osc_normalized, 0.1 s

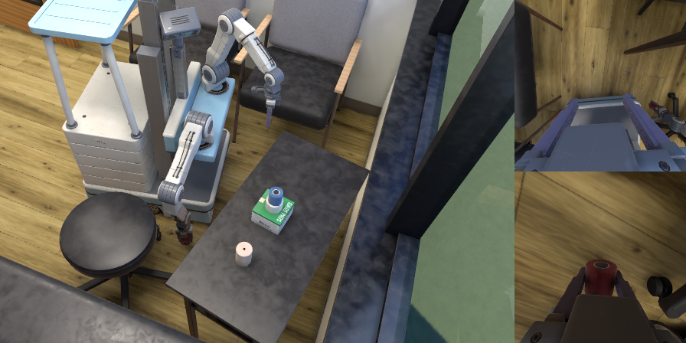R 242 -424 97, -1 3 -100, -99 -16 0, 47. L 574 -15 648, 0 0 -100, 0 -100 0, 80. Camera 632 -1458 2077, -4 62 -79, 99 14 7

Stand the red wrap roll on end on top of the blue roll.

[0.021, -0.062, 0.134, -0.020, 0.006, 0.011, -0.03, 0.000, 0.000, 0.000, 0.000, 0.000, 0.000, -1.00]
